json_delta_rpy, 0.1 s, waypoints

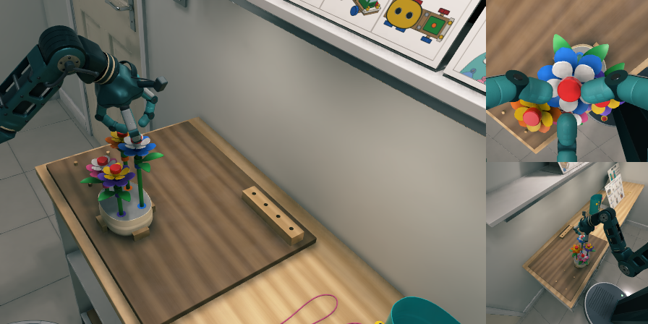R 428 -84 1085, 23 -5 -97, -95 -25 -21, 28, tips 0 -23 136, 19 11 137, -20 11 136. Base. Camera 119 -850 1634, 49 62 -61, 82 -58 7

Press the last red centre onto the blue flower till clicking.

{"arm": {"position": {"x": -0.3, "y": 0.1, "z": -0.5}, "rotation": {"roll": 0.0, "pitch": 0.1, "yaw": 0.0}, "thumb": {"thumb_x": 0.0, "thumb_y": -0.2, "thumb_z": 0.1}, "index": {"index_x": 0.0, "index_y": 0.3, "index_z": -0.1}, "middle": {"middle_x": -0.3, "middle_y": 0.5, "middle_z": 0.0}}}
